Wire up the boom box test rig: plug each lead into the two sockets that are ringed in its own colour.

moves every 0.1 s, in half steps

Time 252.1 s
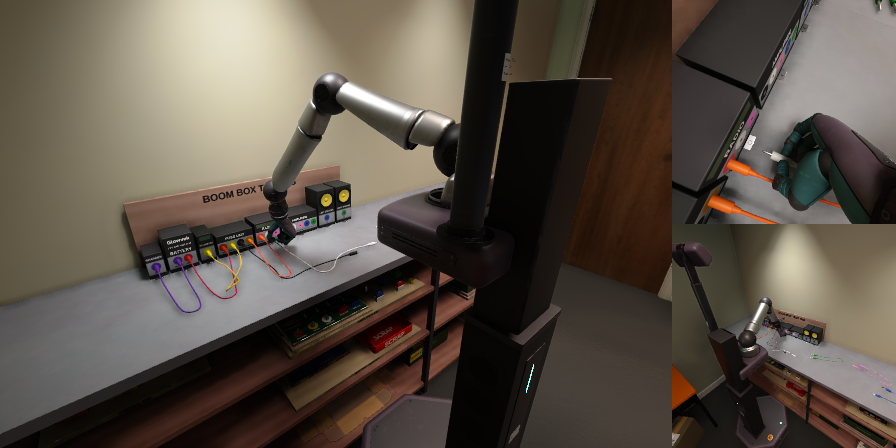C523 R437621501444583502572547552000t518536606i519555608m506545563r490543556l477542551e496497457

R490496520497498497500
R486494529495498497500
R486494529495500497500
R490496520
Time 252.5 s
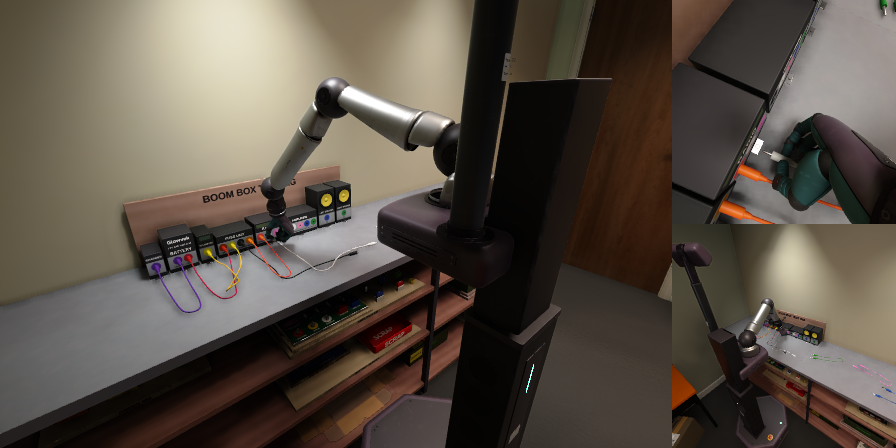C523 R435621505446584499572547551000t518536606i519555608m506545563r490543556l477542551e498500461

R497498510498500499500
hold
hold
hold
hold
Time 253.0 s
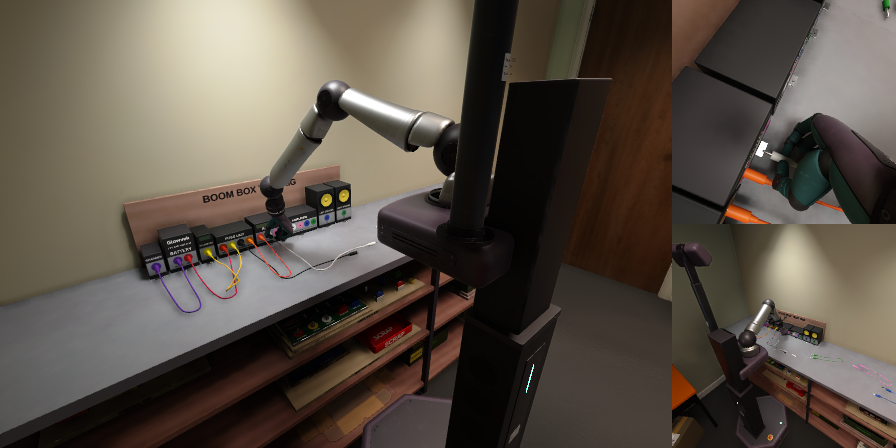C523 R434621506446584499572547551000t518536606i519555608m506545563r490543556l477542551e498501462

R499496502496500499500
R498496506495500497500
R496496507e509518519
R498498508e511516520
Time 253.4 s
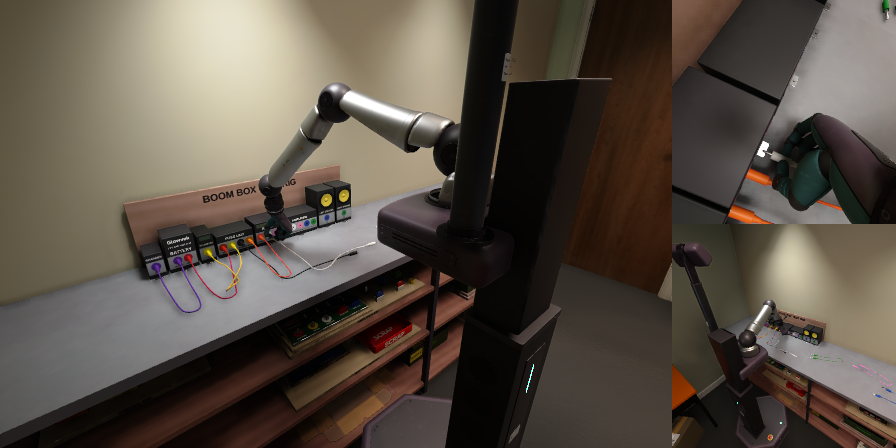C523 R434621507448585497573547550000t518536606i519555608m506545563r490543556l477542551e499503464

R498498508e510514517
R496496507e507514514
R496496507
R495496509498502499500
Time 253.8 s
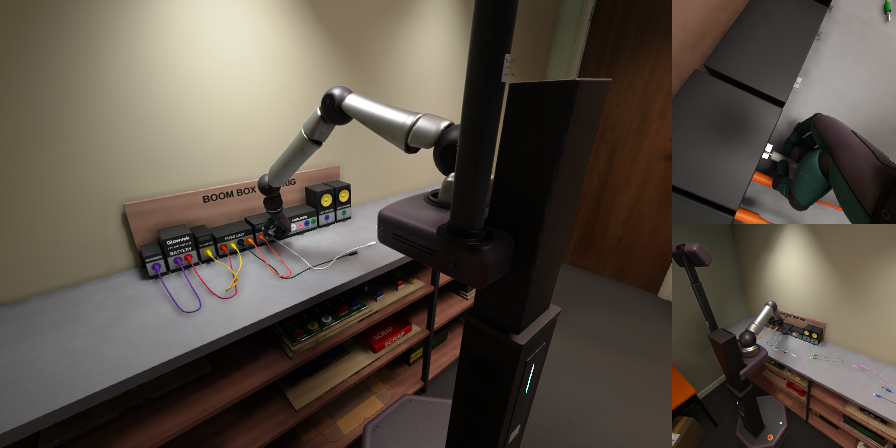C523 R433621508448585497573547550000t518536606i519555608m506545563r490543556l477542551e500505466

R495496509496506499500
R495496509497508497500
R493496511497510497500t502516491i503484487l501500500
R492496512497510497500t503518489i504481485
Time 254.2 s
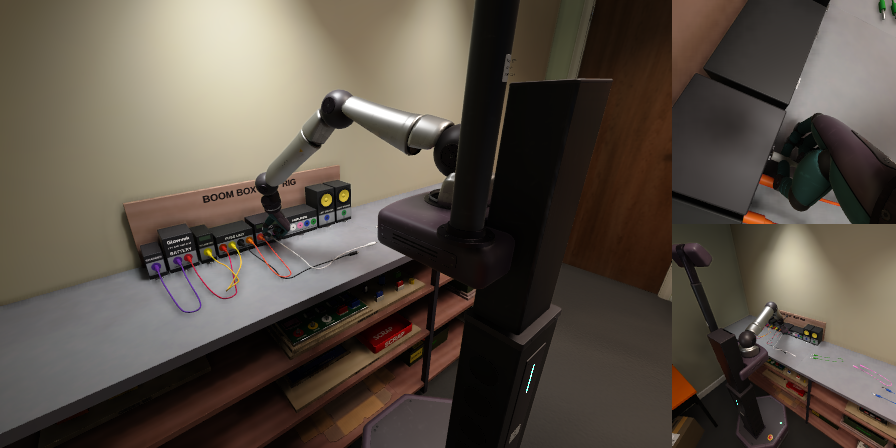C523 R432620510449586497576546545000t517536606i519555608m506545563r490543556l478542551e500507467

R492496514496510499500t504521487i505479483
R494496515496508499500t505523485i506477480
R493494517498506499500t505526482i506475477
R491494518498506499500t506527481i507474476
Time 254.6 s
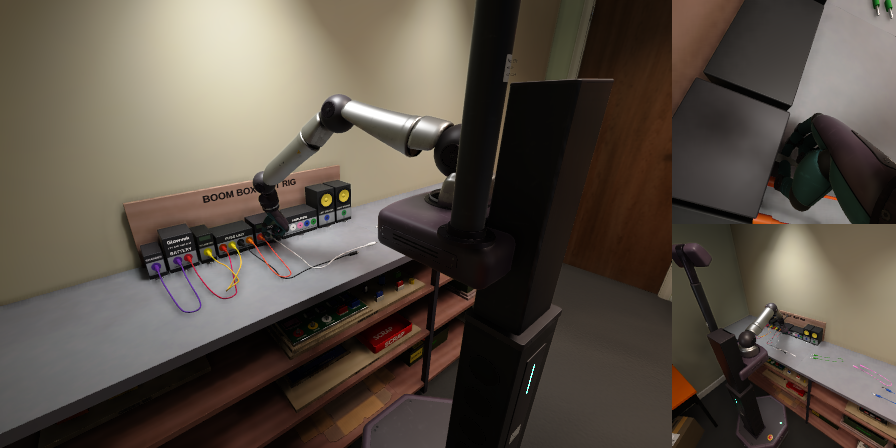C523 R431620510450587497579546541000t515537605i519556609m506545563r490543556l478542551e500510467

R490494520e503524511
R490496520498504499500i507474475e503530513
Re505522512
hold
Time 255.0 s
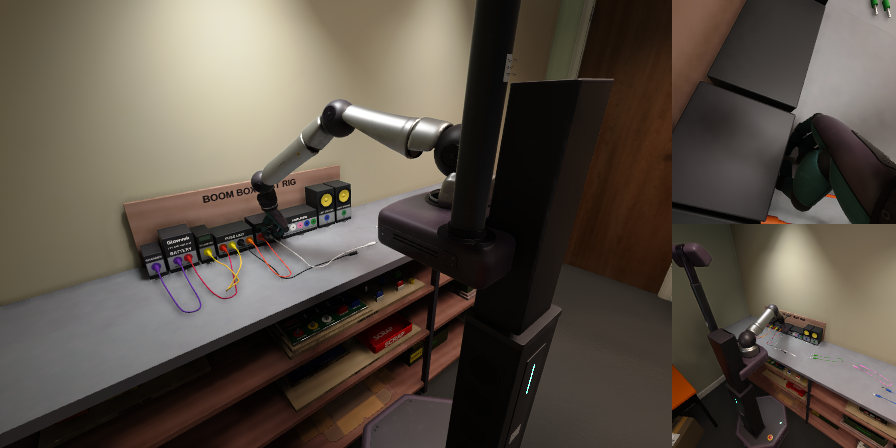C523 R430620511451587497580546539000t514538605i518557609m506545563r490543556l478542551e500513469

R500496508505492503500t508525481i507473477
R505498503509484506500
R508500500509482506500
R509500498507486506500
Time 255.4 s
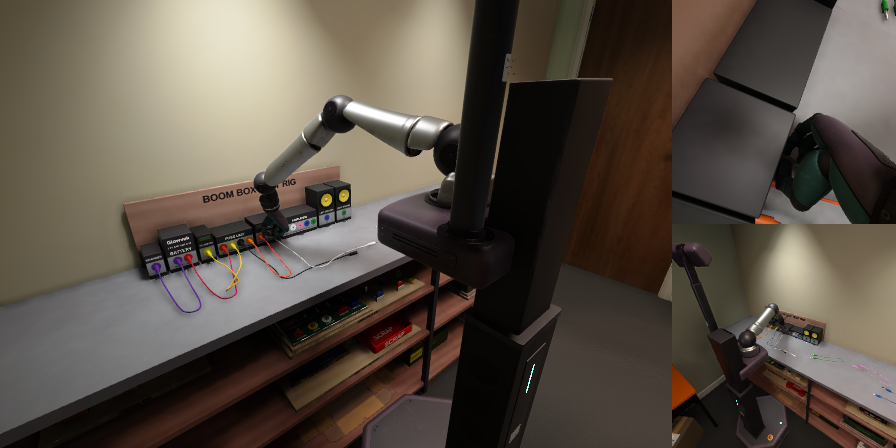C523 R430620511449586497575547546000t515538605i518556609m506545563r490543556l478542551e501510469

hold
hold
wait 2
Rt502514491i503485490
Rt499500500i500499500
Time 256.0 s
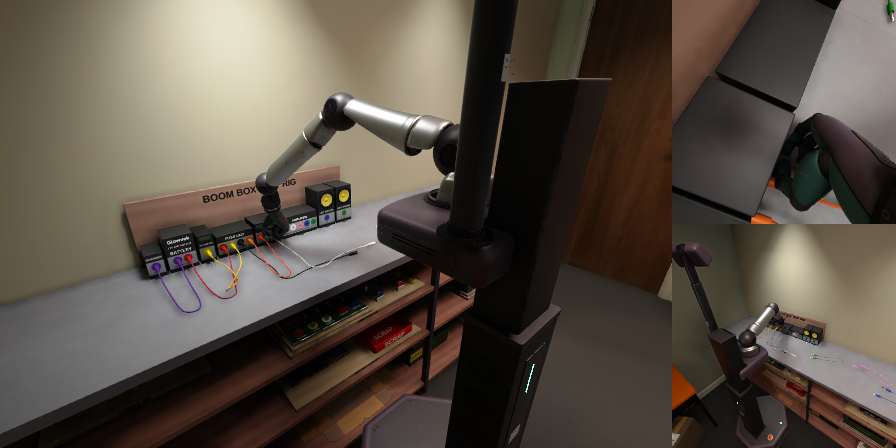C523 R431620511448585497574547549000t516537605i519556609m506545563r490543556l478542551e502509469

Rt500498500i500502500
Rt500496500i499505500
Rt501492501i499510499m500499503r500499502l500499501
Rt501491502i499508499m500499507r500498506l501498505
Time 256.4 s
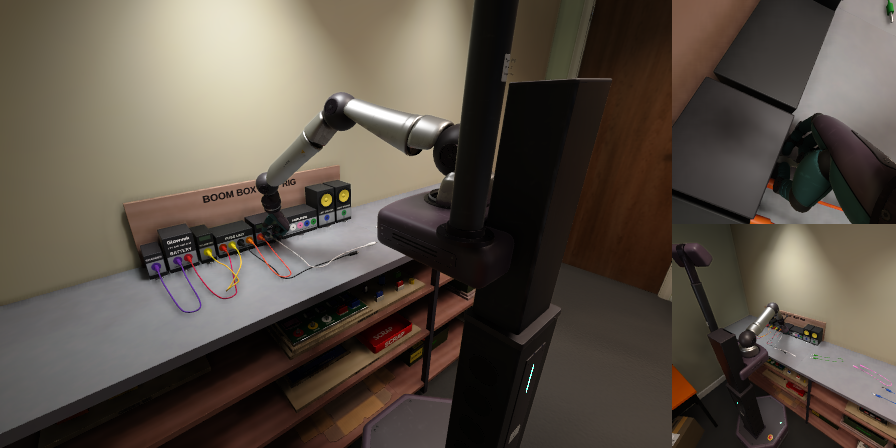C523 R431621511448585497574547548006t516532606i518561609m506545563r490543556l478542551e502509469

Rt501496500i499504499m500498507r500499504l500499504
Rt501500500m500500507r500497504l501498504
Ri500499500m500500505r500499505l500499504
R502498499l501499504
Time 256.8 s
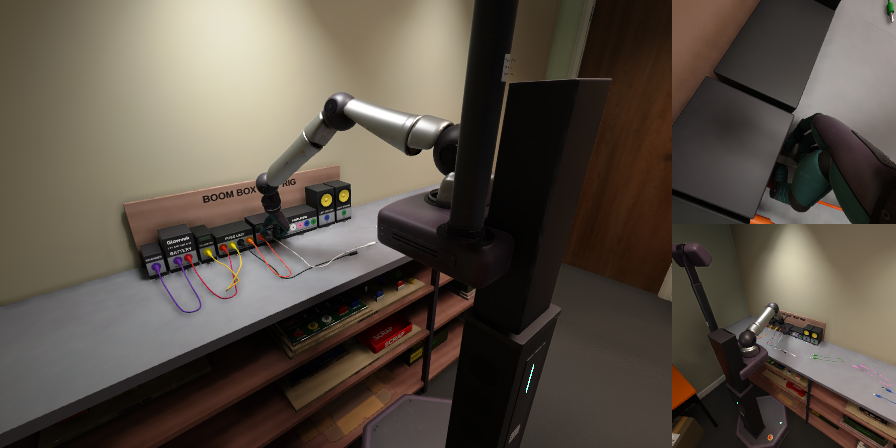C523 R431621511448585497574547549011t517528606i517565608m506543572r490539562l479539556e502509469

R506490500t500501500m500500502
R516474502r500500502
R530456498505500495500r500500501l500500501
R545442485514500485500
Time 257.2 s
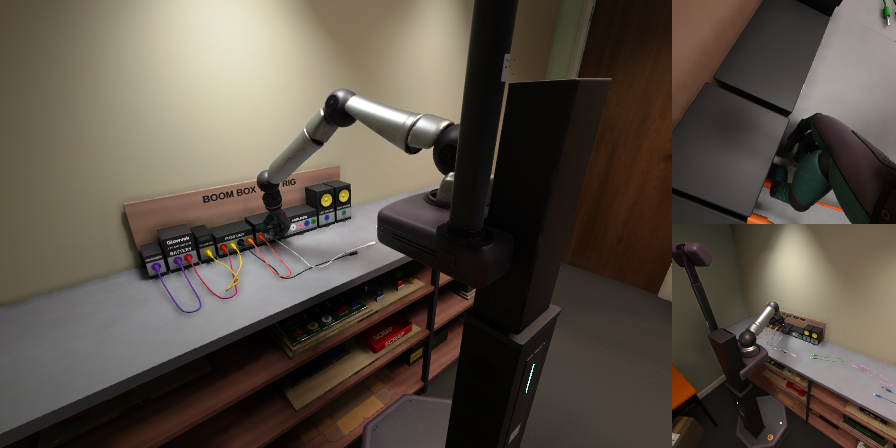C523 R433617511448585497574546549010t517529606i517565608m506543574r490540566l479539559e503505469

R556434463524498473500
R564436441535498464500
R569444421541498457500e453434392
R572458410545496454500e444454379
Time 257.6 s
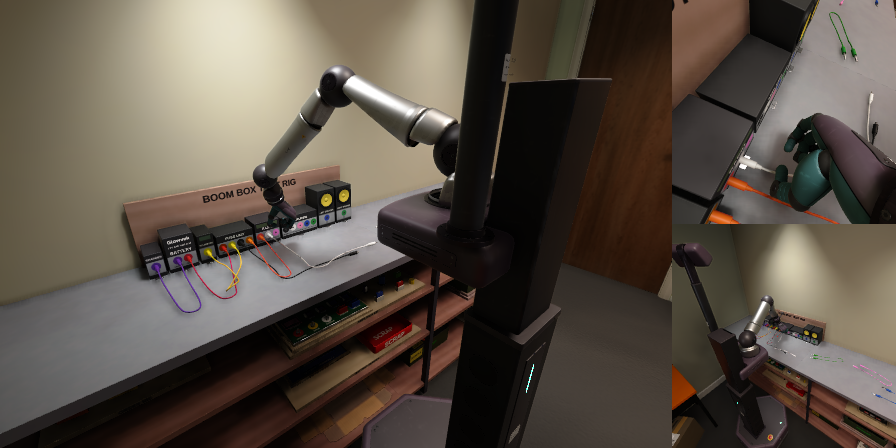C523 R443608504464593512580524556010t517529606i517565608m506543574r490540566l479539560e499492457

R559472421539496463500
R536484450525498476500
R518492480
hold
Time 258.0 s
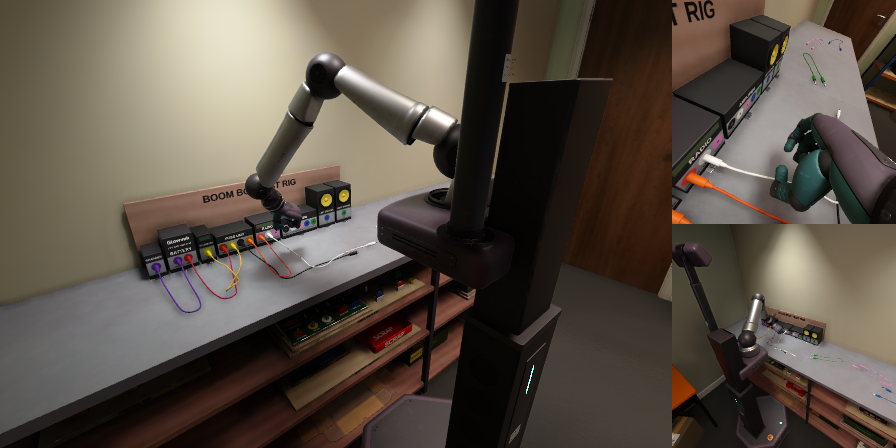C523 R451604494480594528581500559010t517529606i517565608m506543574r490540566l479539560e494488444

hold
hold
hold
hold
B500497500
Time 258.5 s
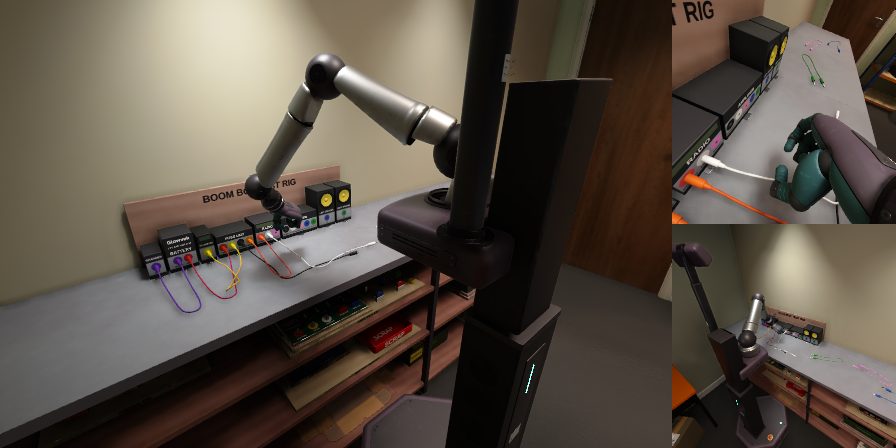C523 R451604494480594528581500559010t517529606i517565608m506543574r490540566l479539560e493488444

B500489500
B500477500
R506498502 B500464501
B499452501
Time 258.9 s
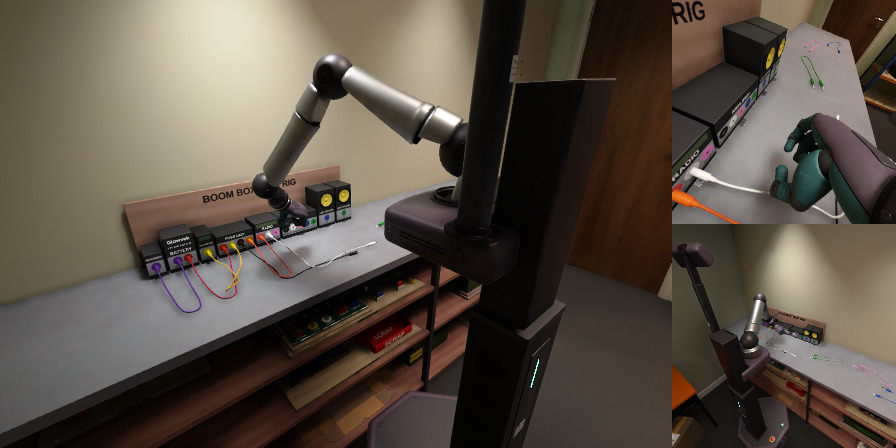C523 R457604499480594528581500559010t517529606i517565608m506543574r490540566l479539560e500488449

B499444501
B499438500
B500434501
B500432501
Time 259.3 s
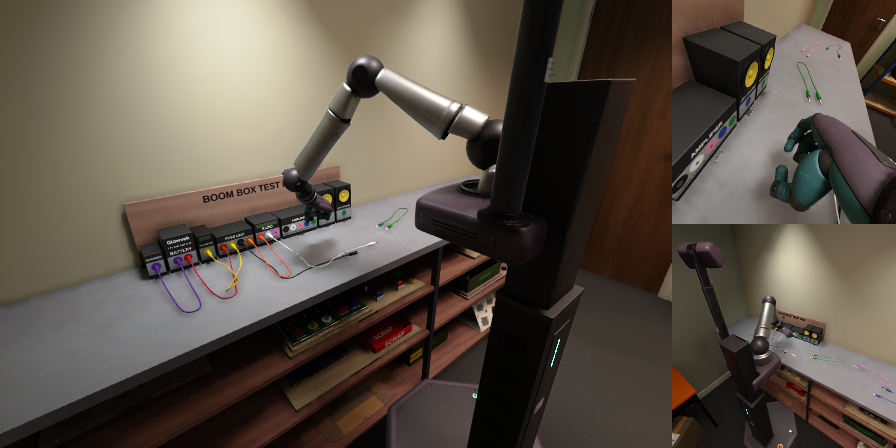C523 R478604513480594528581500559010t517529606i517565608m506543574r490540566l479539560e521488463

B500433501
B499437501
B499443501
B499451500
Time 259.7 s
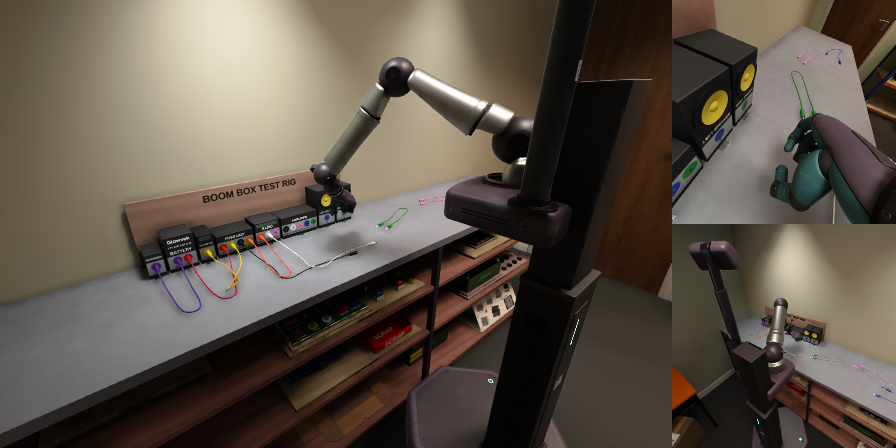C523 R500604528480594527580500559010t517529606i517565608m506543574r490540566l479539560e542488478

B500460500
B500471500
B500484501
hold
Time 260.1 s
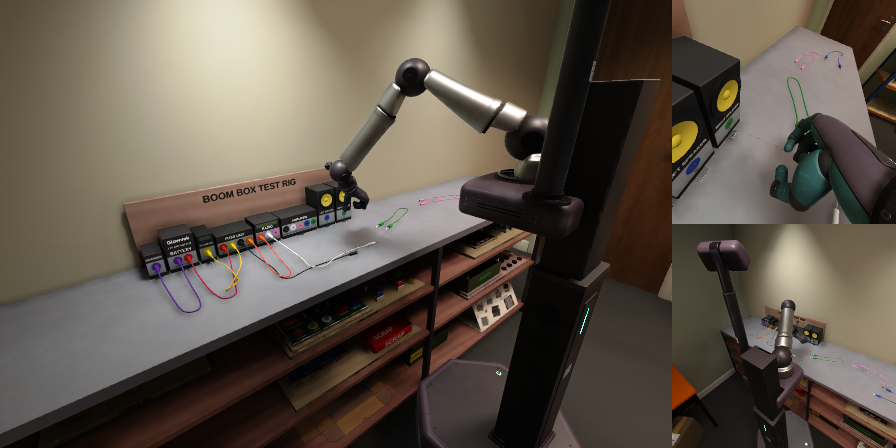C523 R511604536480594527580500559010t517529606i517565608m506543574r490540566l479539560e553488486

hold
hold
hold
hold
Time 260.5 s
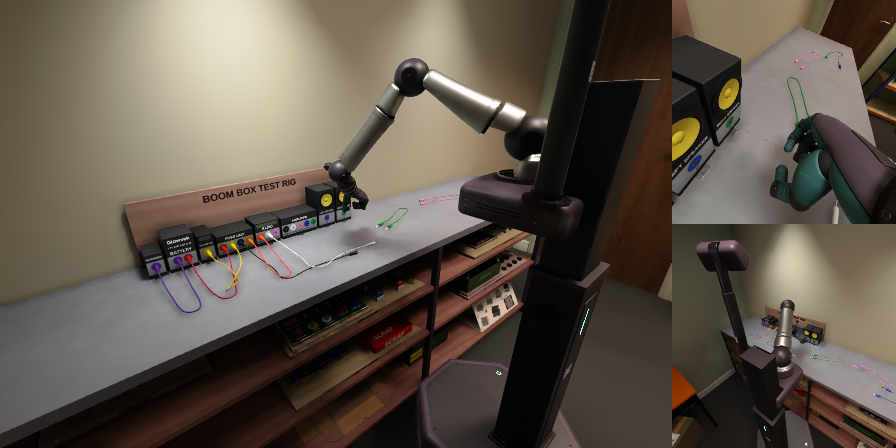C523 R509604535480594528580500559010t517529606i517565608m506543574r490540566l479539560e552488486

R522496516500492500500
R543494534500484500500
R576492562500470500500
R602490583500460500500
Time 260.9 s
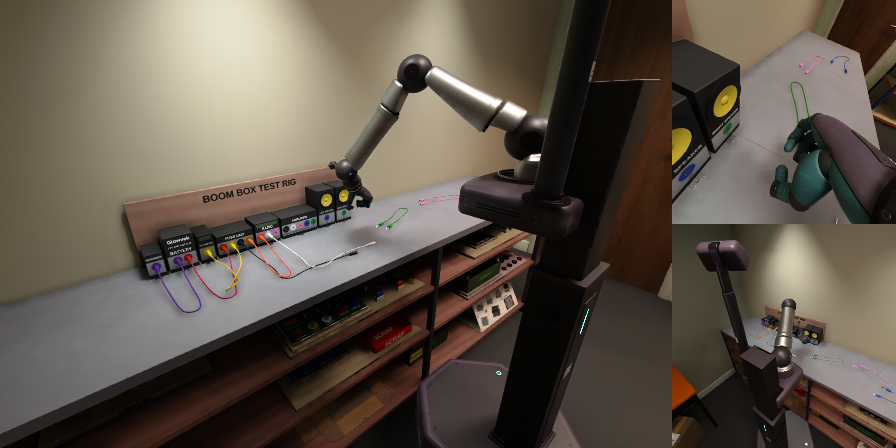C523 R515604540478594526576500565010t517529606i517565608m506543574r490540566l479539560e556485488

R617490596500454500500e551448524
R620490599499452502500
R616490593499454502500
R611492588500456500500
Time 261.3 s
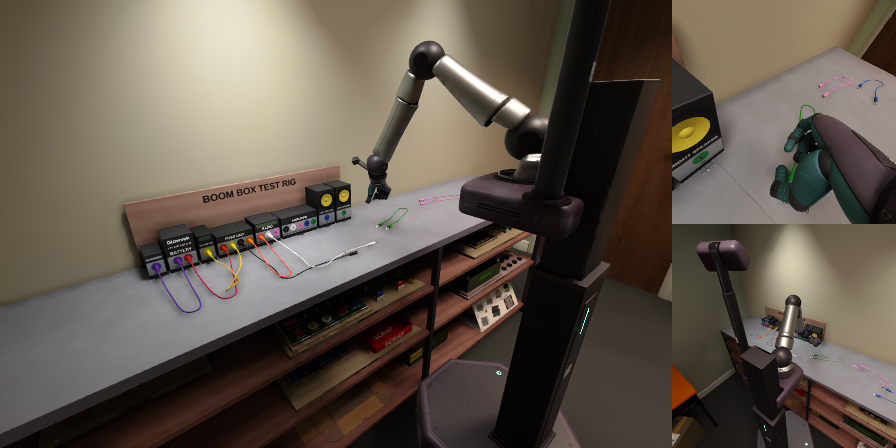C523 R534602557471594519555500583010t517529606i517565608m506543574r490540566l479539560e564477492

R605496580500460500500e551486549
R601498577500460500500e589488586
R599500577500460500500e627490611
R603502586500458500500e663498625
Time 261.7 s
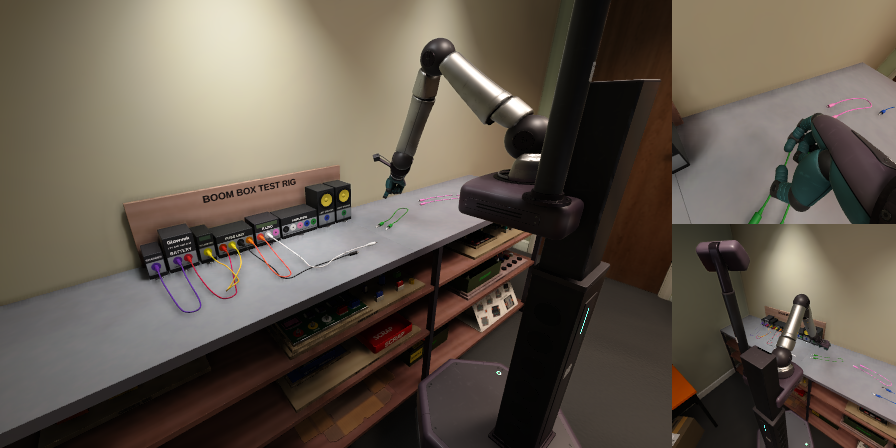C523 R551602570468594512534500594010t517529606i517565608m506543574r490540566l479539560e577475504

R610504592500454500500
R614508599499450502500
R618512600501448502500
R619516603501450502500
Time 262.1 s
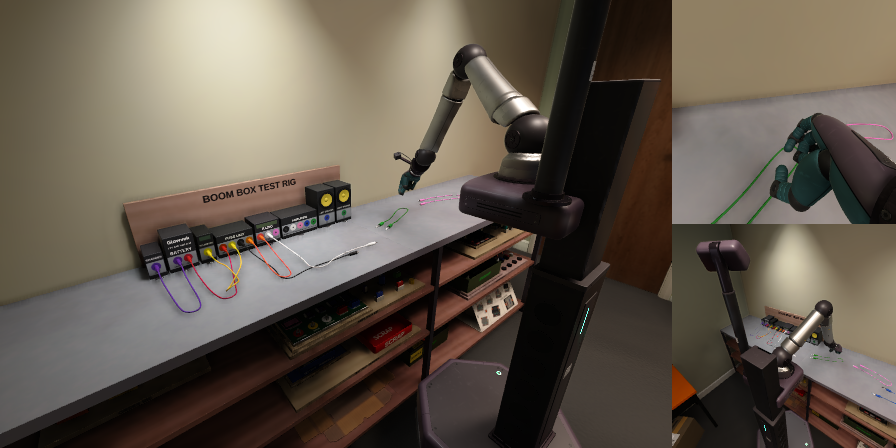C523 R569604585466594501508501600010t517529606i517565608m506543574r490540566l479539560e610478523

R619518603502450501500
R619520605504450501500
R619522605504450501500
R623522606504452501500
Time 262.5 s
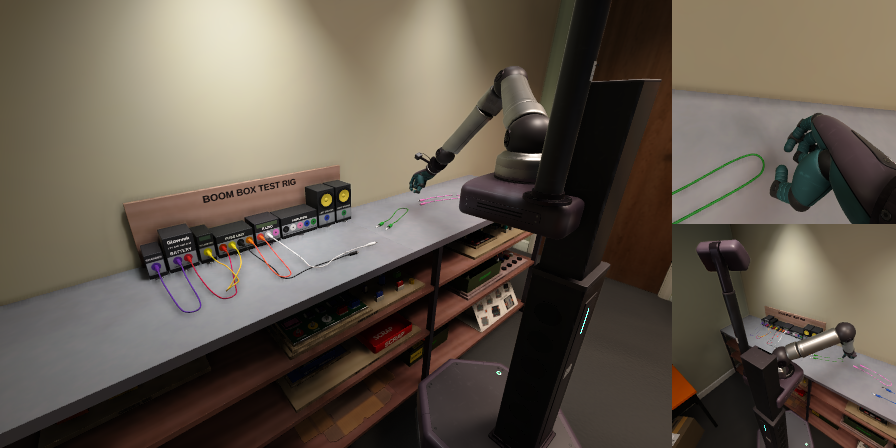C523 R588608602467594492479501598010t517529606i517565608m506543574r490540566l479539560e649496530

R621524603502452501500
R608538589501458502500
R589554570501466502500
R556562540501478502500
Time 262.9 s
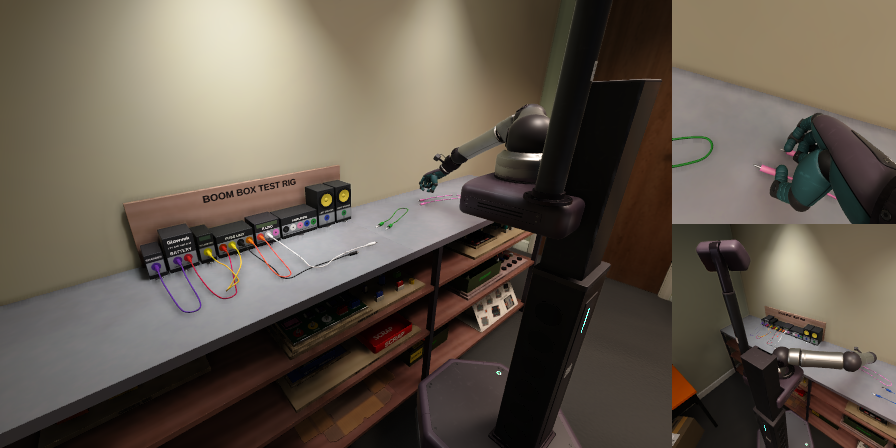C523 R607614618470594484455501589010t517529606i517565608m506543574r490540566l479539560e665525529

R526554517
R506534502
R501516498
hold
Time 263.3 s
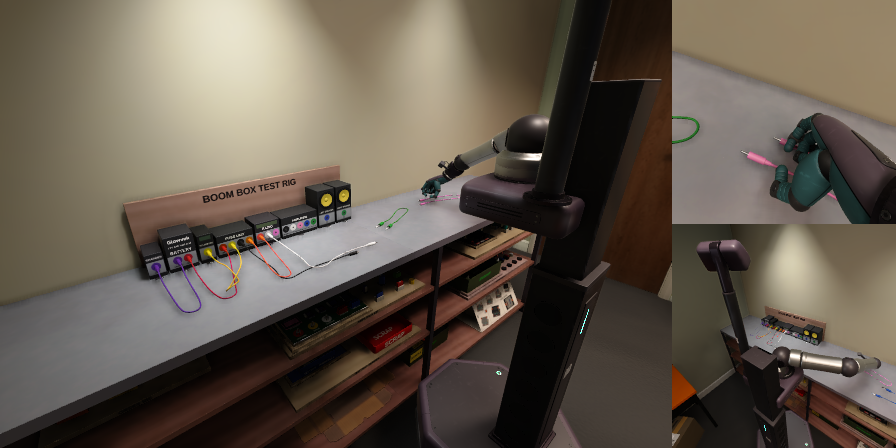C523 R610621620470594483450500587010t517529606i517565608m506543574r490540566l479539560e663535530

hold
hold
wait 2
R497496497
R495496495
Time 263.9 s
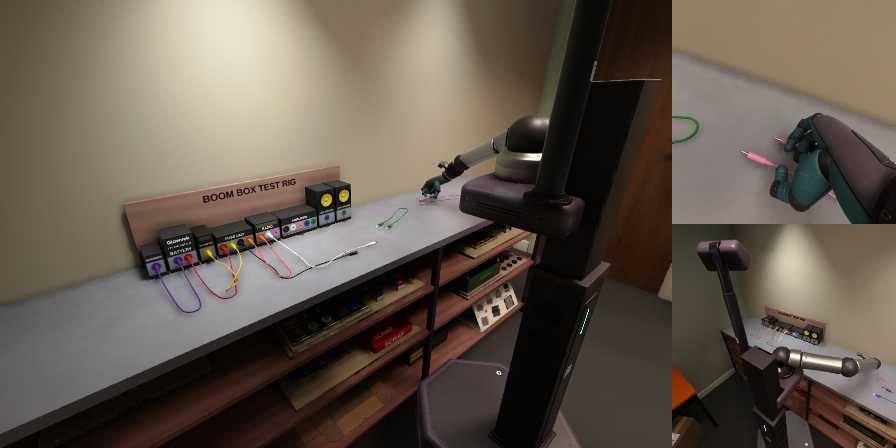C523 R610622620470594483451500587010t517529606i517565608m506543574r490540566l479539560e663535530

hold
R497498495
hold
hold
R483508487
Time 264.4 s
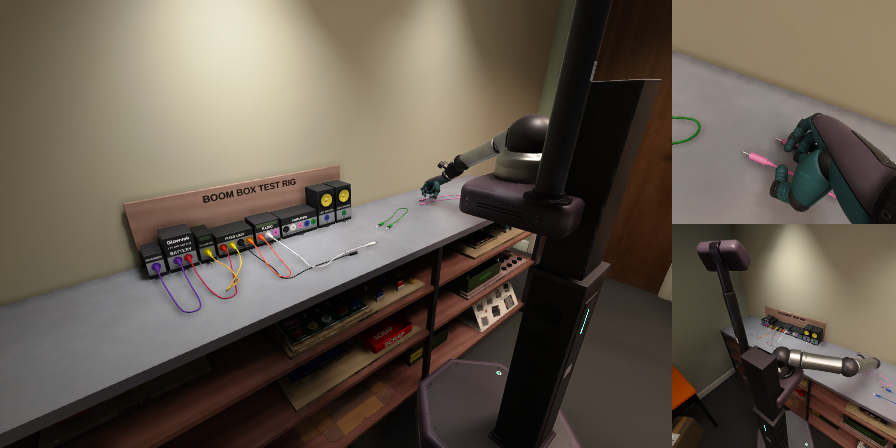C523 R610621620470594483451500587010t517529606i517565608m506543574r490540566l479539560e663535530

R467518477
R460528473
R466532479
R481534487
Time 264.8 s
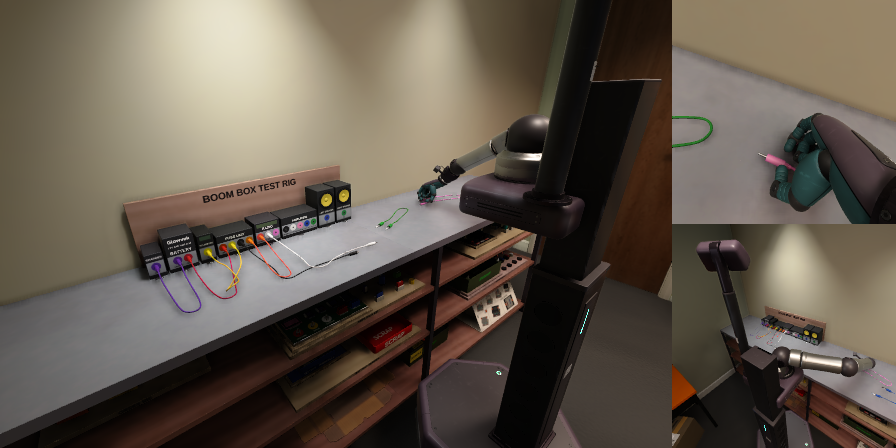C523 R604626616470594483451500587010t517529606i517565608m506543574r490540566l479539560e663535530

R490534491
R497522495
hold
hold
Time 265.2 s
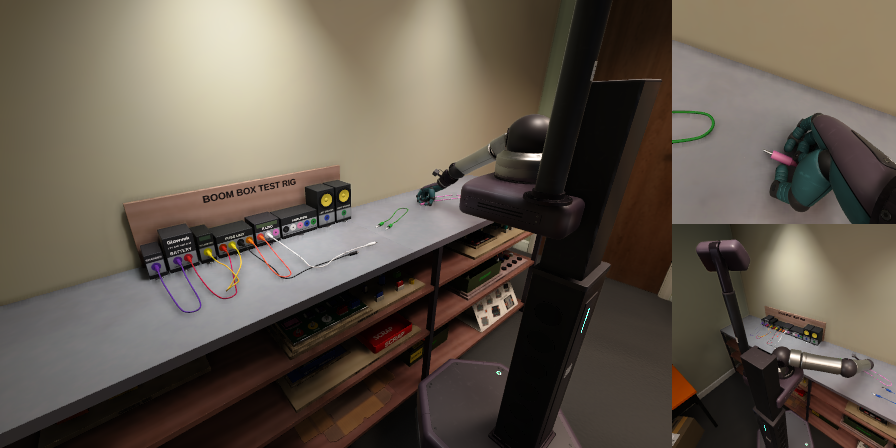C523 R603629616470594483451500587010t517529606i518565608m506543574r490540566l479539560e662538530

hold
Rt500504500i500495500
hold
Ri501495500
Rt500503500i501495500
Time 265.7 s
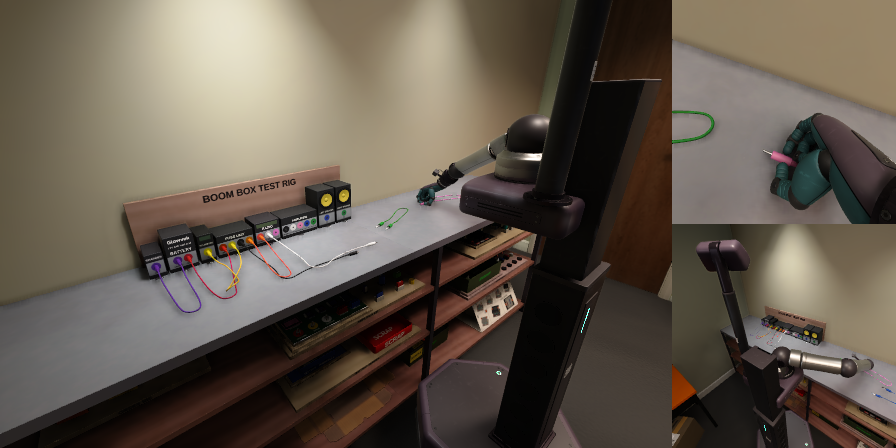C523 R603630616470594483451500587004t518533606i518560607m506543574r490540566l479539560e662538530

hold
Rt499498501i500496501
Ri499500500
Rt500501500i500498499m500500499l500500499
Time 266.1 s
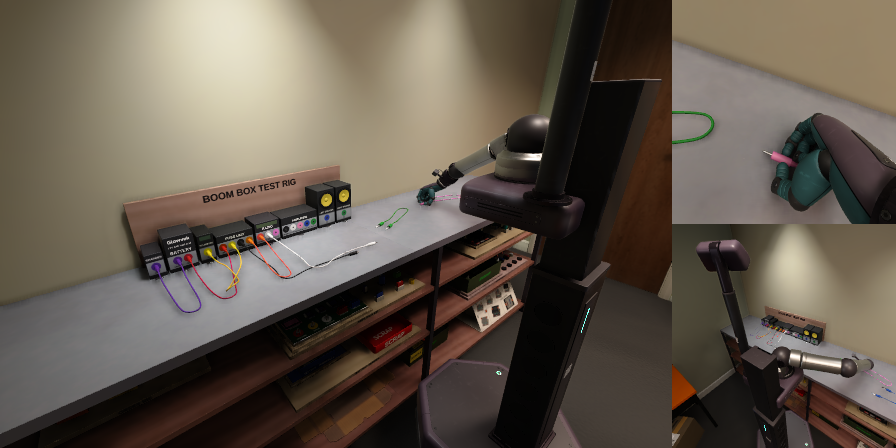C523 R603630616470594483451500587002t518533606i518557608m506543574r490540566l479539560e662538530

Rt501504498i501497498m500500497r500500497l501500498
Rt501505498i501495498l501500497
Rm500500497r500500497
Rt500505498i501495498m500500497r500500497l501500497
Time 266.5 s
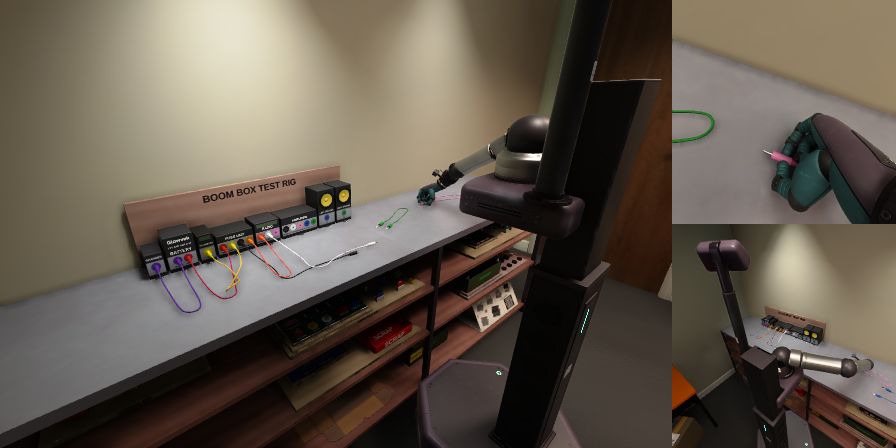C523 R603630616470594483451500587000t518535605i519556607m506543571r490540563l479539557e662538530

Rm500500497r500500497
Rm500500497r500500497l500500498
Ri500495498m500500497r500500497l500500498
hold
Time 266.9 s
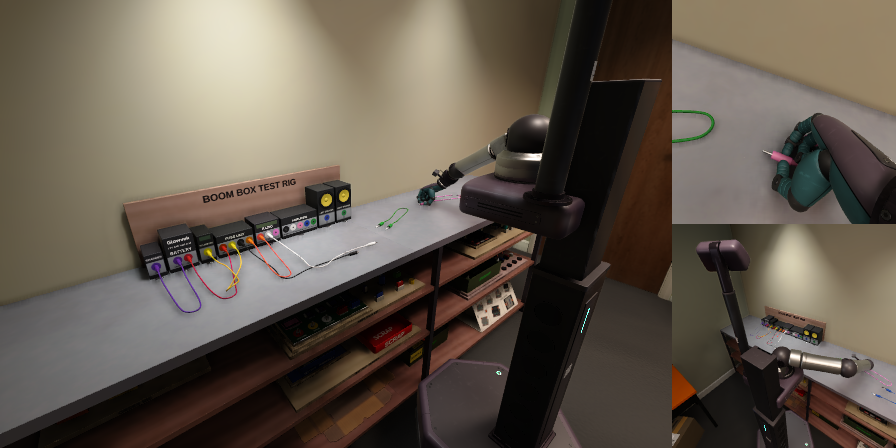C523 R603630616470594483451500587000t518535605i519556607m506543567r491540559l479539554e662538530

Rt500507497i501492497m500500497r499501498l500501498
R501492498t502516492i503485491m500501498r499502499l500501500
R502480494t503525484i505477483l500501500
R501456482498508499500t504527481i506476481m500501499r500502499l500501499
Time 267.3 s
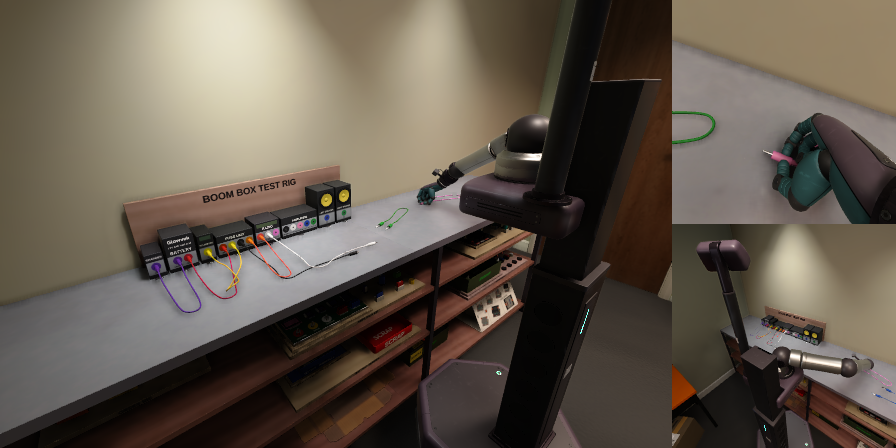C523 R603628615470594483451500587000t518536605i519555607m507544564r490541558l479540553e662537530

R501434465498518501500t503524484i505477483m500501498r500501498
R499418442496530501500t503520487i504480486m500500497r500501497l500501498
R502412422493538502500t502516490i503484489m500501497l500501498
R501410411491544504500t502516490m500501499r500501499
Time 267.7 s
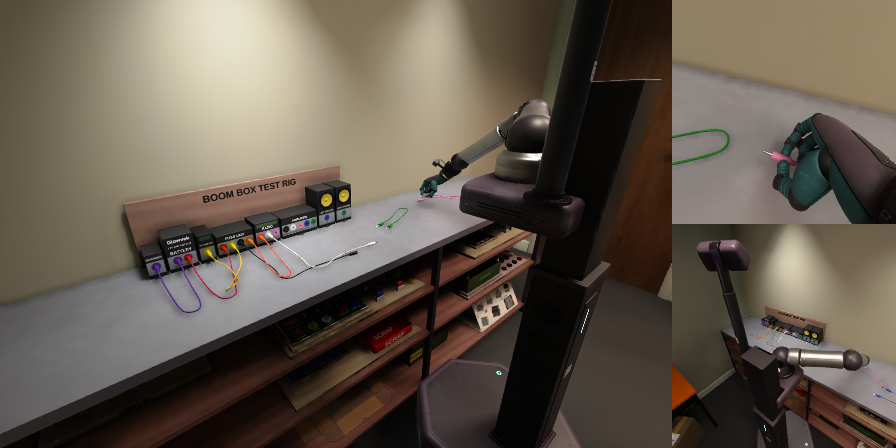C523 R603615606466593486466502594000t518536606i519555608m507545561r490542555l478541550e667518527

R502412407491546504500t503519488i504482487
R498412406491548504500t503521485i504480484m500500501
R495414405491550504500t504524483i505477482
R482418400492554506500t504526481i506476479l500500501
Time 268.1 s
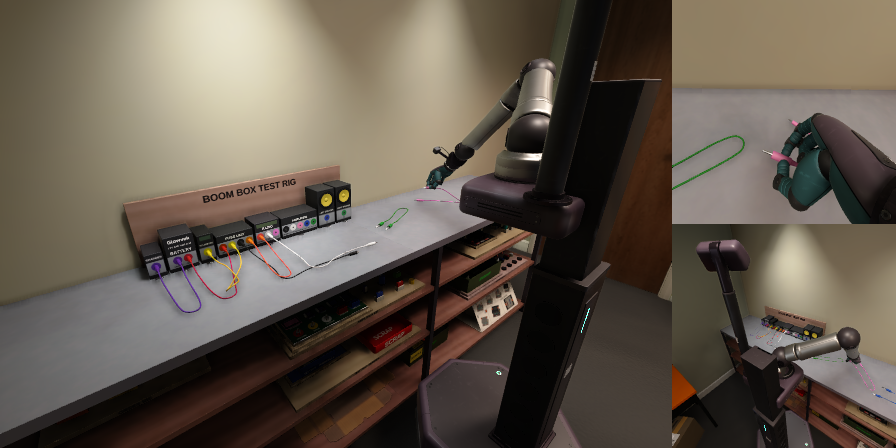C523 R603601591461592492494506600000t518536606i519555608m507546562r490543555l478542550e660489521

R466424396492556508500t504527480i506475478
R439440395492560508500
R417456399492562508500
R395476405494562509500
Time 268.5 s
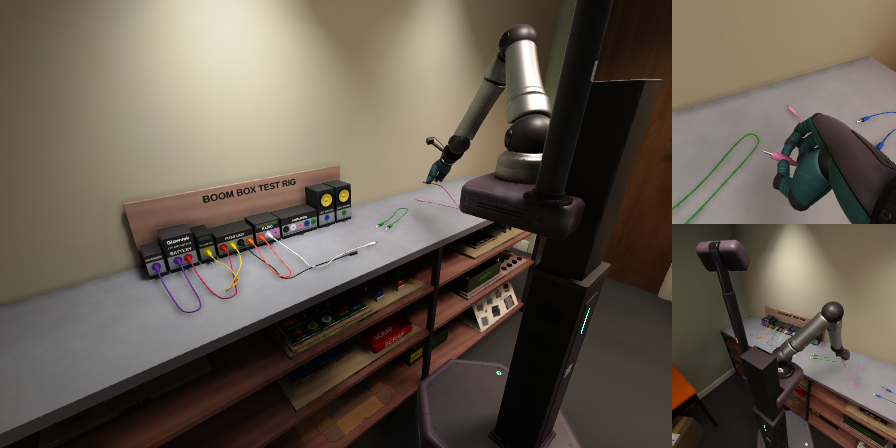C523 R592591575455589503529511595000t518537606i519556608m507546562r490543555l478542551e636466513

R384490415494558509500e303458453
R378494423495556509500e314476446
R378490432496554507500e327486435
R379480440496552507500e351488424
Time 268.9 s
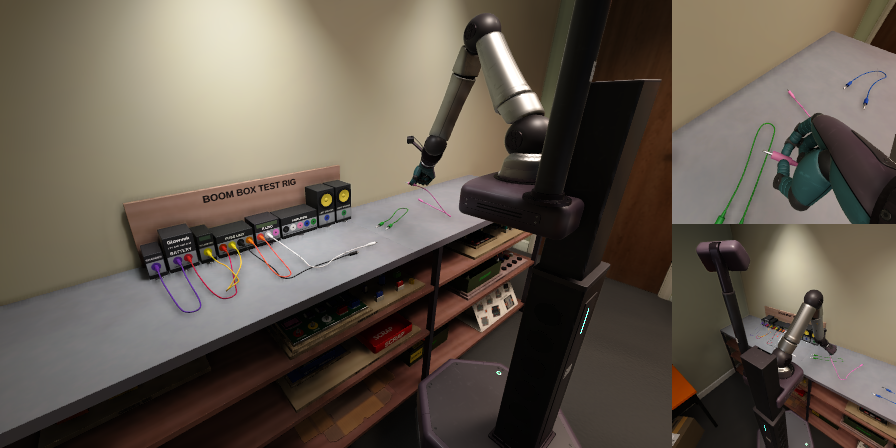C523 R573589563454587517558515580000t518537606i519556608m507546562r490543555l478542551e605460505

R383468452498550508500e394490432
R389462460498546508500e435494449
R406464466498540508500t504525481i506476479
R428470474497532505500t504521485i505479483m500500499r499501499l500501499
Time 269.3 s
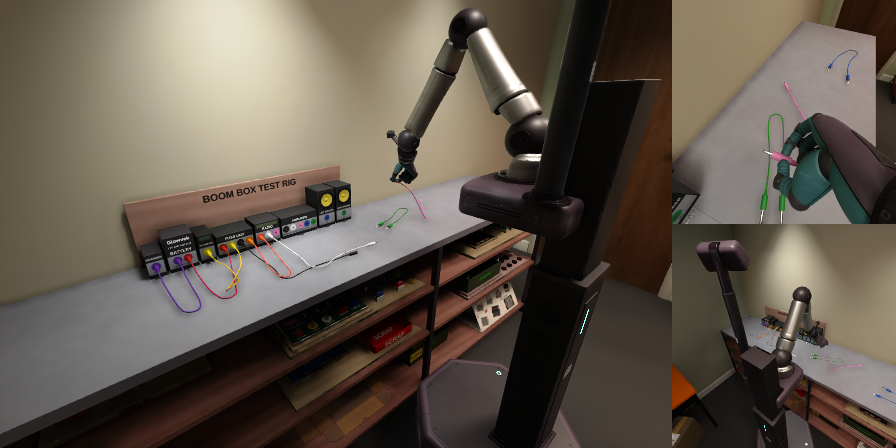C523 R554583557456585528575518563000t518537606i519555608m507546562r490543555l478542551e591459495

R457480484497520503500t503517489i504482487m500500498r499501498l500501498
Rt502513492i503486490m500500499
R497496497499504502500t502513493i503486491r500501500l501500500
Rm500500501r500500501
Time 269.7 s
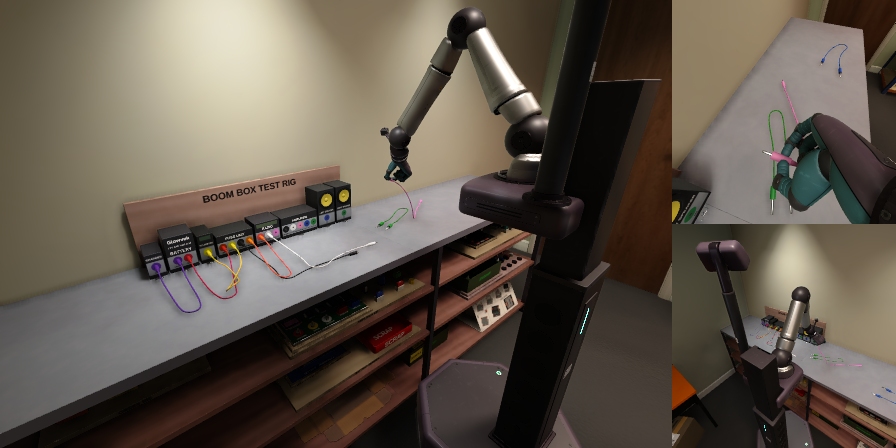C523 R550581556457585530579520558000t518536606i519555608m507546561r490544554l478543549e589459494

hold
B500501500
B500505500
B500515500
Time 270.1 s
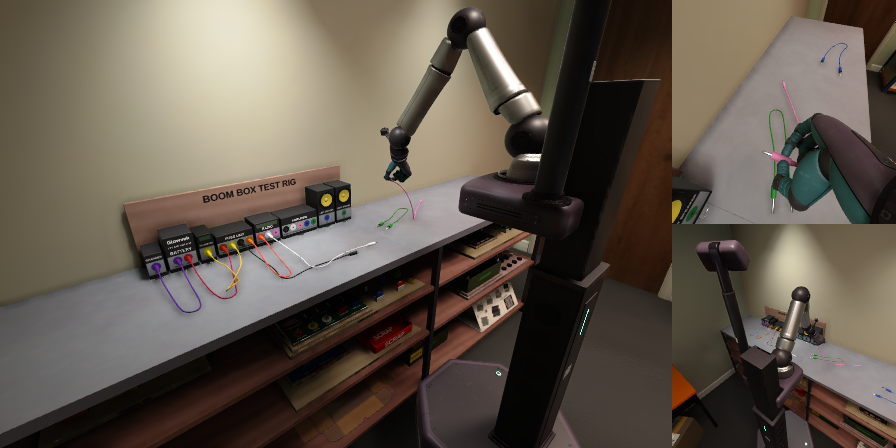C523 R550581556457585530579520557000t518536606i519555608m507546561r490544555l478543550e589459493

B500529500
B501542500
B501553500
B501559500
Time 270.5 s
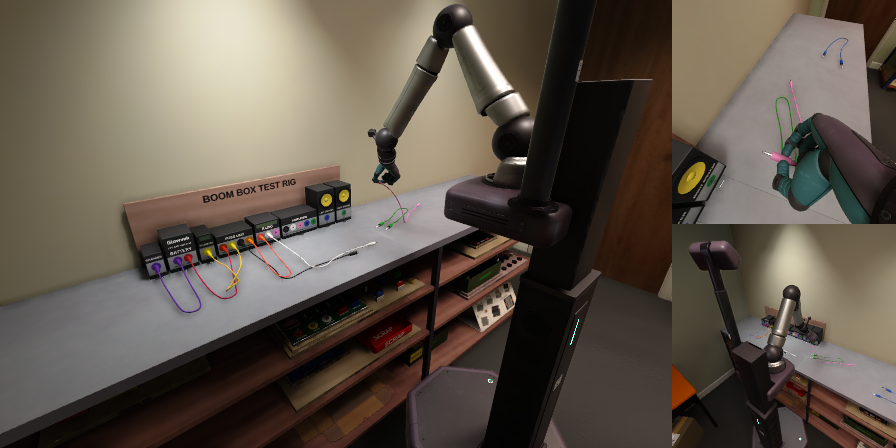C523 R535581545456585530579520557000t518536606i519555608m507546561r490544555l478543550e576459484

B501561499
B501558499
B500552500
B500543500
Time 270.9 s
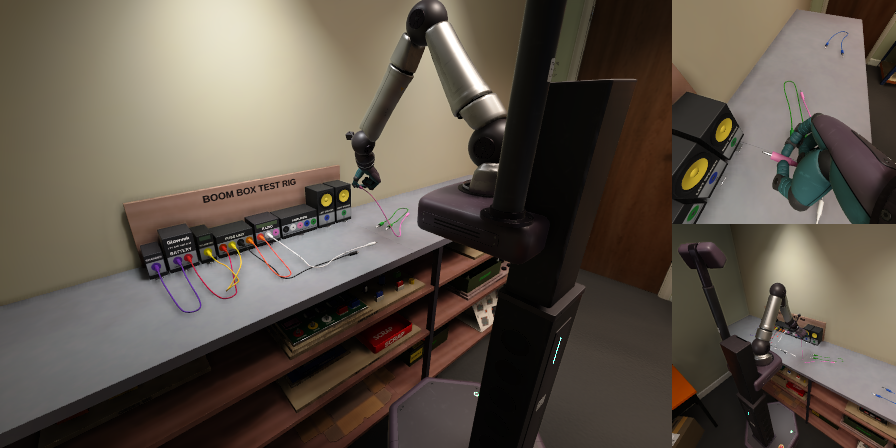C523 R515581531457585530579520557000t518536606i519555608m507546561r490544555l478543550e556459470

B500531500
B500516500
hold
hold
